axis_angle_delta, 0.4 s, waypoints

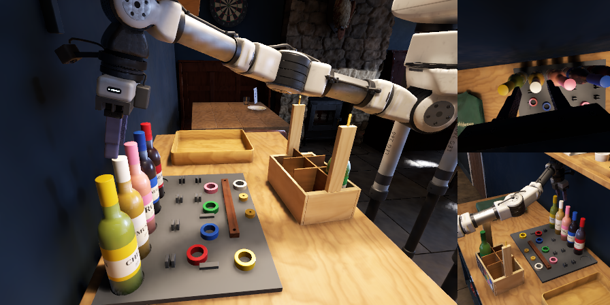R 958 67 271, 25 1 -97, 6 -100 0, 52. Base. Camera 829 481 427, -17 -90 -40, -98 18 2

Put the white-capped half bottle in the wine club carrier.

position: 0.0 -0.2 -4.7
base: 0.0 0.0 0.0
